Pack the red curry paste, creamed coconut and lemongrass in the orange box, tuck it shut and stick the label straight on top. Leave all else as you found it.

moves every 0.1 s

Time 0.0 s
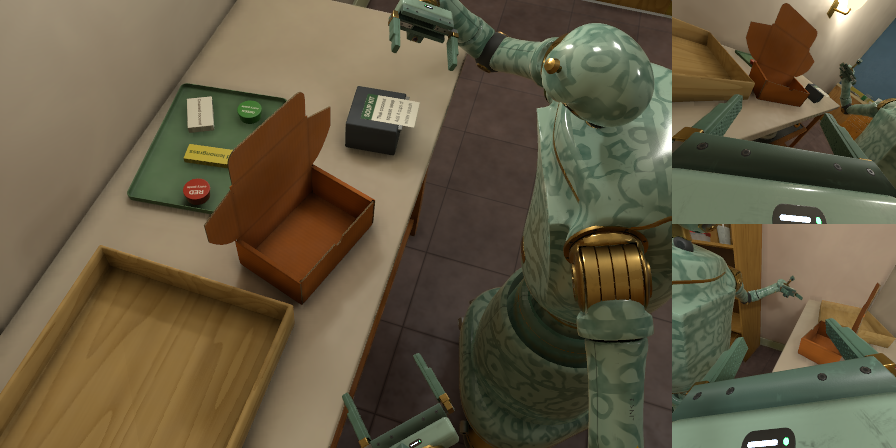C555 R547710496496507400406466502110e599757559 L522732346461507592587471539110e609755310

hold
R501497500e502496502 L501497500
R502491500e505487504 L501491500e502491499
R503483500500500501500e508477505 L502483500500500501500e503482498
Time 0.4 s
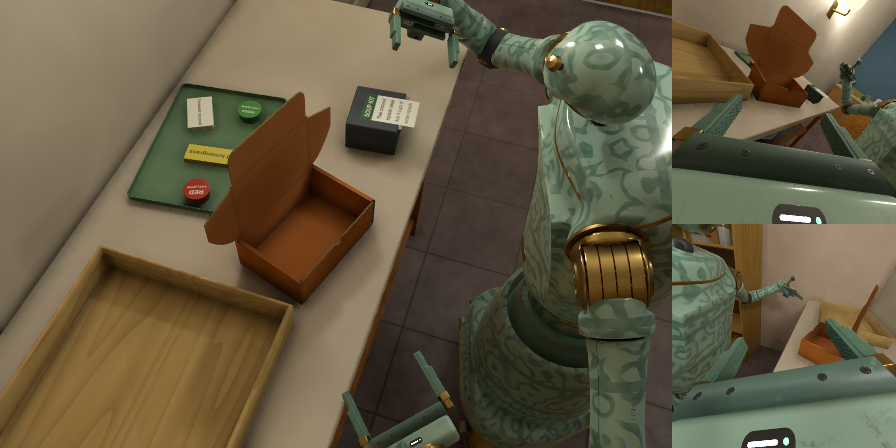C555 R547707496496507400406466501110e600755559 L522730346461507592587471539110e609754310

R502477500e508471505 L502477500e503475497
R502473500e505468504 L502472500e502472496
R501474500e504469503 L501474500e502473497
R500475500e505471502 L500476500e502474497
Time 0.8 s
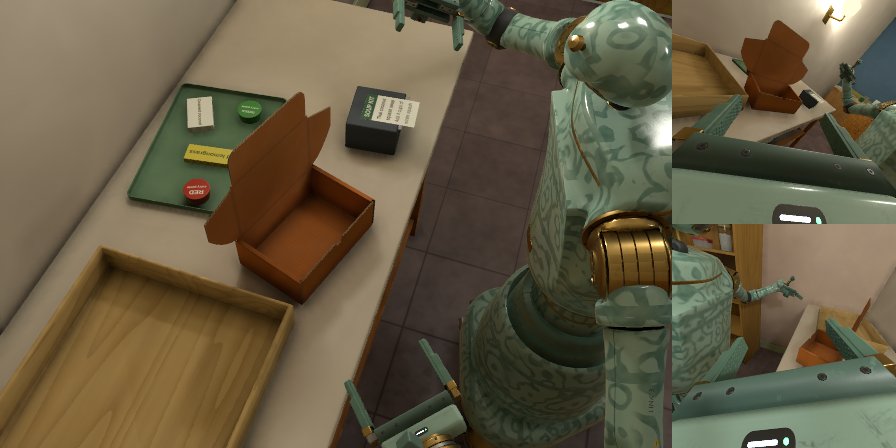C555 R548696496496507400406465501110e602742561 L523719346461507592587472539110e610743309

R500477500e505473501 L500478500e502475498
R500479500e505474500 L500479499e502476498
R500479500e505474500 L500479500e502476498
R500479500e504474501 L500478500e502475498
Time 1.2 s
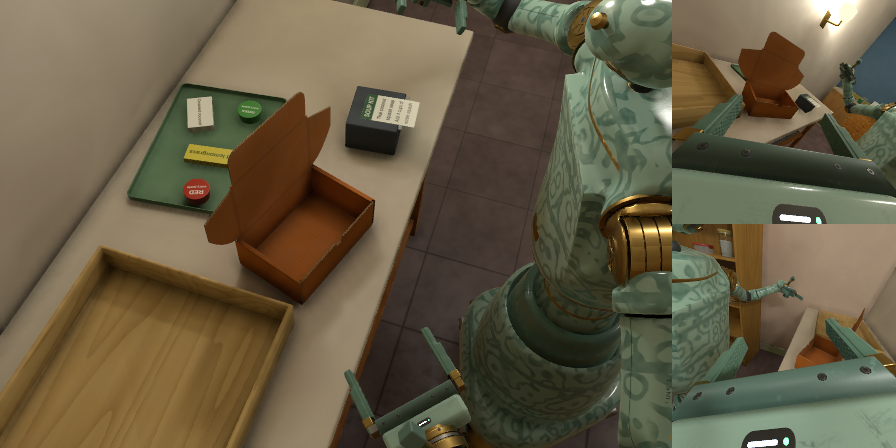C555 R548688496496507400406465501110e604731561 L523711346461507592588472539110e611732308

R500479500e504475501 L500479500e502476498
R500481500e504476500 L500481500e502477498
R499481500e504475500 L500481500e502476498
R499485500e506476500 L500485500e502477499
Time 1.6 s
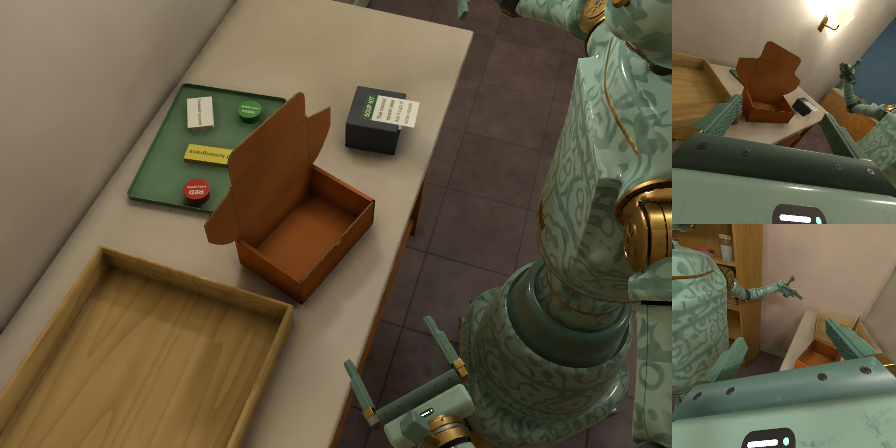C555 R547680496496507400406465501110e606720562 L523702346461507592587472539110e611722307

R499491500500500499500e506483501 L499492500500500499500e502483500
R499498500e504493501 Le501493500
hold
hold
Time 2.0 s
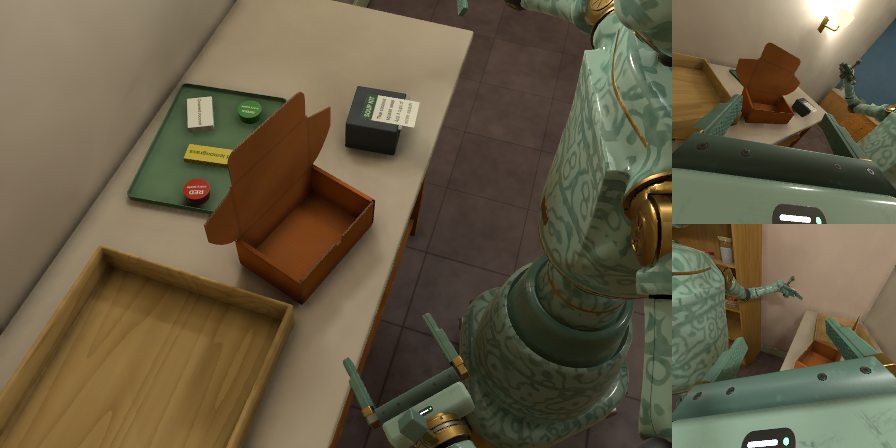C555 R547678496496507400406466501110e607716562 L522701346461507592587471539110e612718307

hold
hold
B501501499
B504504497
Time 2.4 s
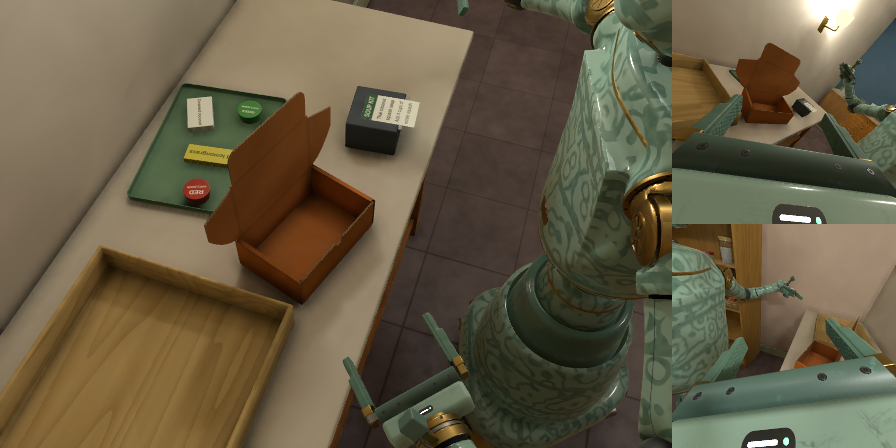C555 R547678496496507400406466502110e607716562 L522700346461507592587471539110e612718307

B507509495
B511514492
B516518489
B520522487
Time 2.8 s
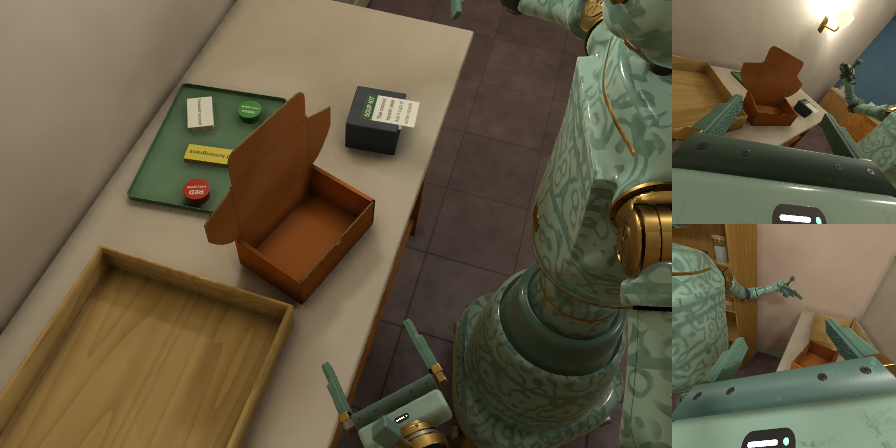C555 R544678493493507400406466504110e605715558 L515700344463507593588471537110e604718303

B522526484
B525530482
B528532481
B530534480
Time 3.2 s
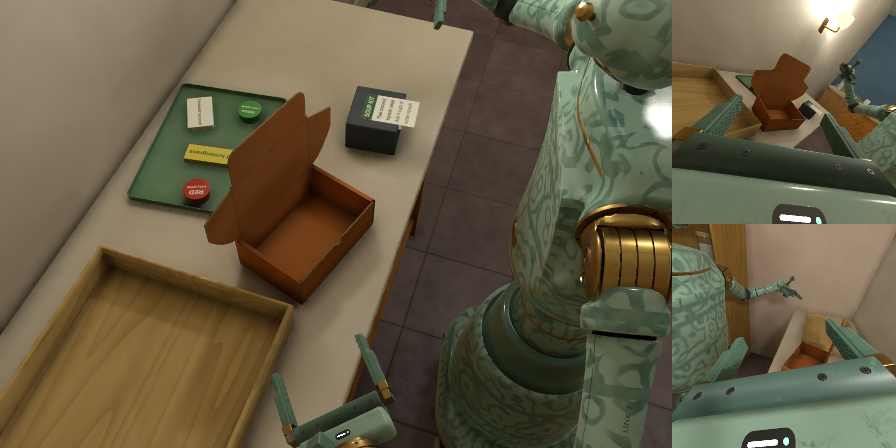C555 R534678486488507401406466509110e599715549 L497700339468507595590471532110e585718294

B531535478
B531537477
B531537478
B532536479
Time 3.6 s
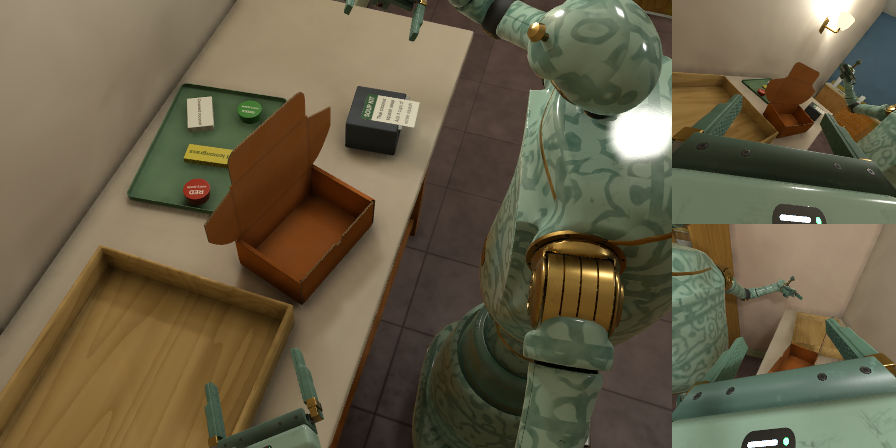C555 R522678479481507402407466515110e592715537 L476700335475507597592471526110e562718284

B531535479
L500500501 B529533479
B527531481
B525529483
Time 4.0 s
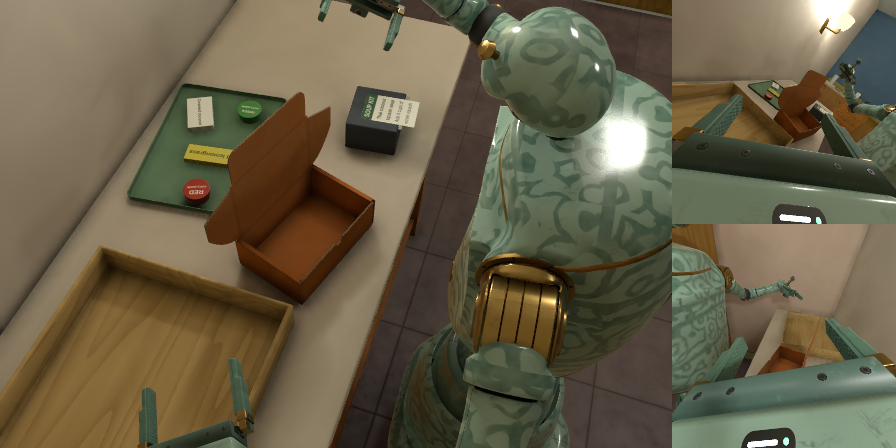C555 R511678474476507403408466520110e584715528 L457701333481507598593471521110e539718277

B522526485
B518521487
B515517490
B511513492
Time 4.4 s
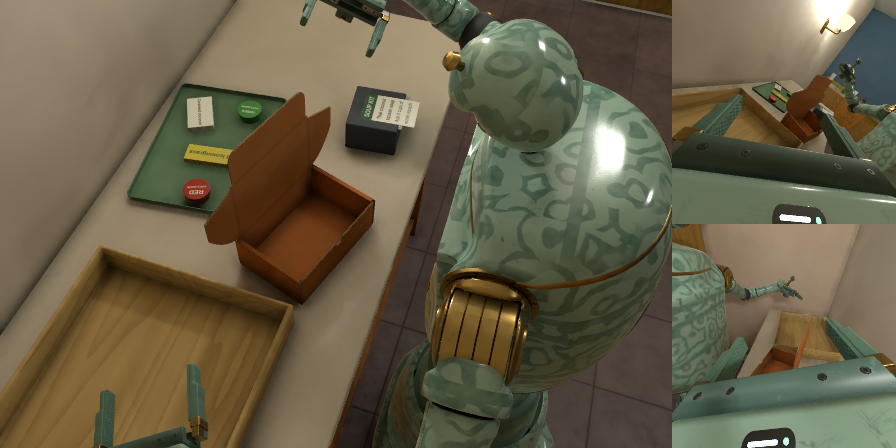C555 R504678471472507404409466524110e579715521 L445701332484507598594471517110e524718273

B507508495
hold
hold
hold
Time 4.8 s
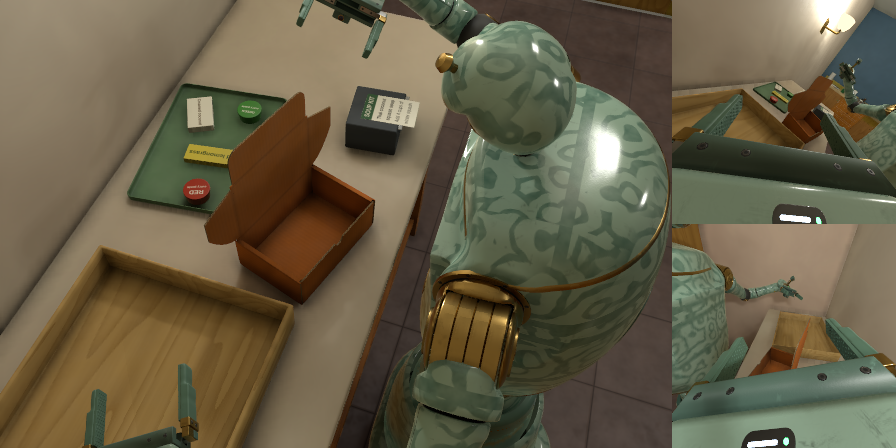C555 R504678471472507404409466524110e578715520 L443700332485507599594471517110e520718272

R493499497498501497469
R483499492496503494500
R469500487493507489500
R457501484491510485500
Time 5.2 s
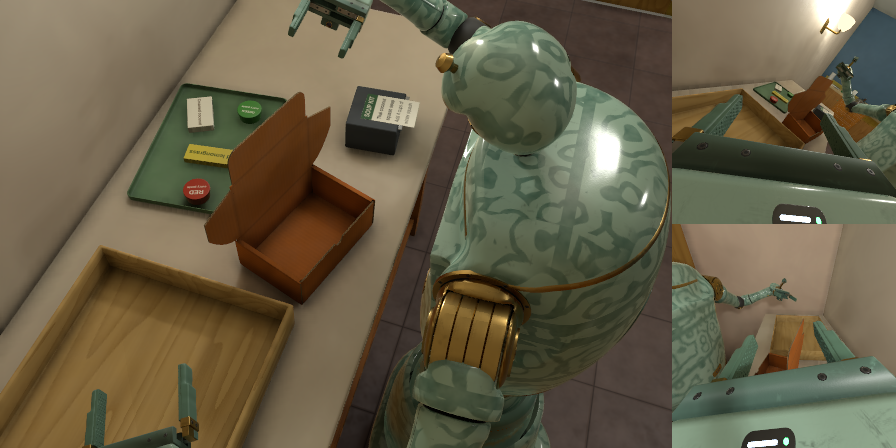C555 R494678467466504406408479532079e573717519 L443701332485507599594471517110e520718272

R449504483490512483500
R444509483491514482500
R443516486493515482500
R445522490496515482500
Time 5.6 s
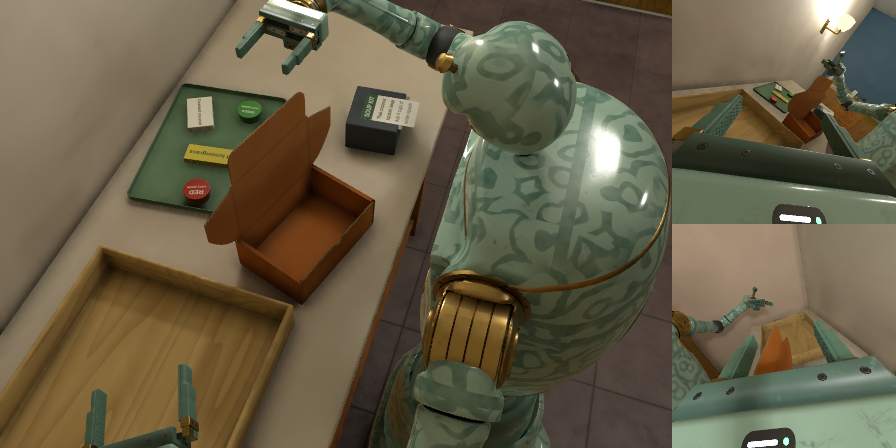C555 R471683460450505414414507550079e561718514 L443701332485507599594471517110e520718272

R448530495500514484500
R452537498504513486500
R457545500509511488500
R463550502512508490500
